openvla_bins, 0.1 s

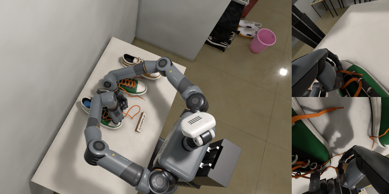R -151 101 1422, 22 97 -10, 38 1 92, 0, tips 17 39 108, 24 50 109, 6 45 63, -14 43 56. L -205 139 1408, -31 21 93, -64 -77 -4, 0, tips 16 -39 107, 24 -50 109, 6 -45 63, -14 -43 56. Base. Camera 1452, 11 -34 -93

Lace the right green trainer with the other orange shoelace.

126 128 128 128 128 128 0 128 128 128 128 128 128 128 128 128 128 128 128 126 128 127 134 129 121 0 128 128 128 128 128 128 128 128 128 128 128 128 128 128 128
